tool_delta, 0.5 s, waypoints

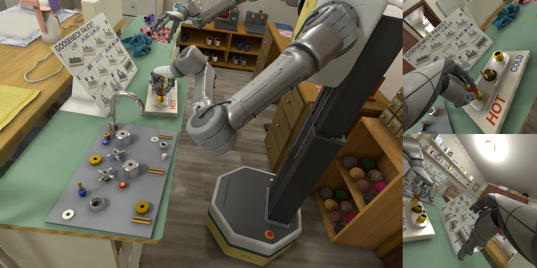R -131 448 1217, -40 79 -47, -52 -62 -59, 104, tips 9 -10 133, 25 112 135, 6 113 135, -11 113 131. L -96 550 874, -11 99 6, 87 13 -47, 9, tips 17 -39 133, 27 -64 136, 5 -64 135, -11 -47 60. Base. Camera 1479, 8 66 75, 99 -12 0

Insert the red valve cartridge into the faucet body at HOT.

R500500500t500500500i500500500m500500500r500500500 L499502506503500500491t503472488i496518493m500515493r500501500 B500500500
